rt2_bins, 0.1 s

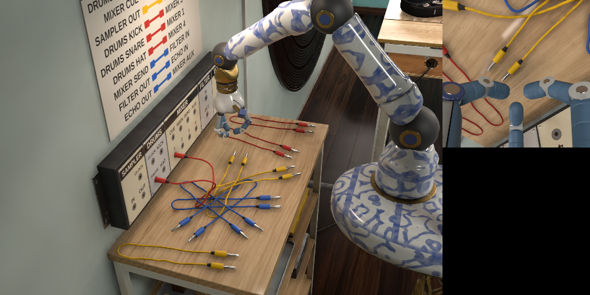R 561 -64 113, -1 -2 -100, 96 29 -1, 19, tips 0 -18 133, 16 9 133, -15 9 133. Base. Camera 90 1079 896, 33 -76 -56, -93 -37 -5

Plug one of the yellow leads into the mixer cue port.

0 129 128 127 129 129 127 220 128 128 128 128 128 128 128 128 128 128 128 128
